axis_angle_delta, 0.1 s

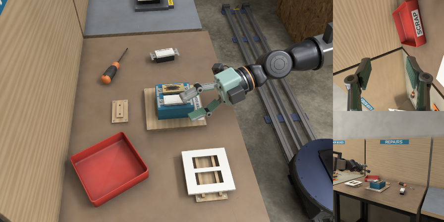R 840 128 165, 93 24 -28, -33 15 -93, 58. Base. Camera 944 572 700, -7 -63 -77, -99 11 0

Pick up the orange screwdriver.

position: 5.2 -6.9 0.5; rotation: 0.06 0.99 0.13 11.1
